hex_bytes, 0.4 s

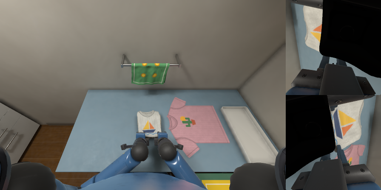R 107 716 232, 0 83 55, 0 -55 83, 26. L -12 716 230, 0 83 55, -1 55 -83, 26. Base. Head 0 52. Camera 791, 0 78 62, 100 0 0

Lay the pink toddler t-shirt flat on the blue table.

7FF7CF7229008027FFBA580282E7226F98067FFB8D800800800800800
